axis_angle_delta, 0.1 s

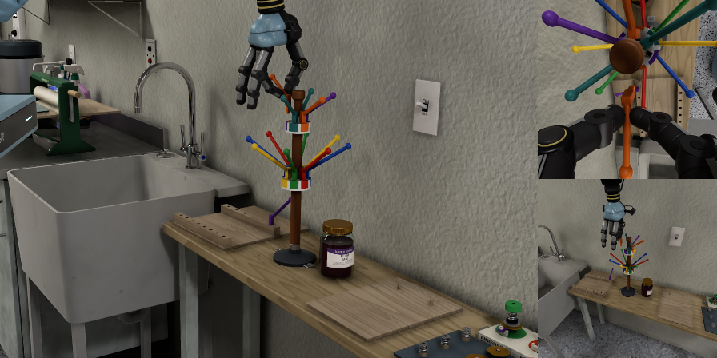R 732 221 396, 17 12 -98, -90 -38 -20, 2, tips 0 -14 175, 30 96 176, 0 11 177, -30 95 176. Camera 579 -1423 612, 7 96 -25, 100 -7 1

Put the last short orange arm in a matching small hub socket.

position: 0.1 -0.6 -0.2; rotation: -0.26 0.75 -0.61 0.3; gripper: 0.0; thumb: 0.0 1.9 -0.9; index: 0.0 0.0 0.0; middle: 0.0 -2.8 -1.6; ring: 0.0 0.0 0.0
